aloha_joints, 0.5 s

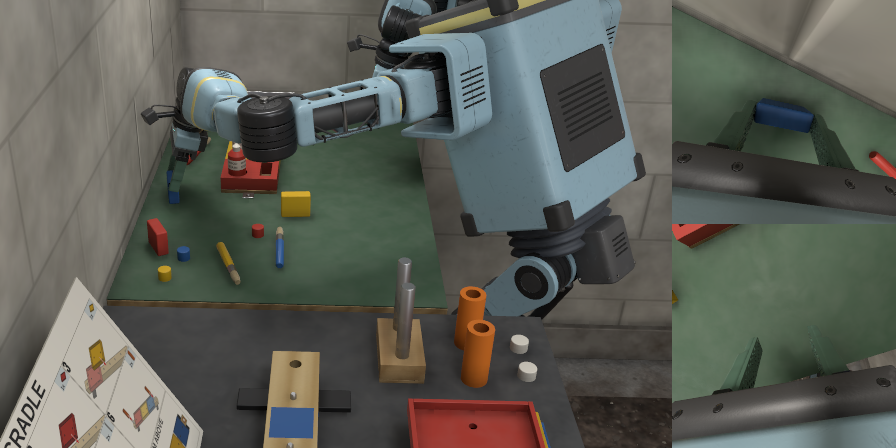R joints 118 -10 -84 111 -101 94 -94, 293 143 141, 21 15 -97, 57 -82 0, 54. L joints 101 76 -81 98 -111 81 -101, 496 533 46, 16 24 -96, 82 -57 -1, 63. Torso joints 409. Base. Camera -846 1510 898, 58 -64 -50, -73 -68 3
[1.768, 1.330, -1.419, 1.712, -1.939, 1.422, -1.758, 0.57, 2.067, -0.178, -1.463, 1.941, -1.763, 1.635, -1.642, 0.49, 0.409, 0.000, 0.000, 0.000]

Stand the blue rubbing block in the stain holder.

[1.772, 1.331, -1.416, 1.714, -1.937, 1.428, -1.760, 0.47, 2.067, -0.178, -1.463, 1.941, -1.763, 1.635, -1.642, 0.49, 0.409, 0.000, 0.000, 0.000]
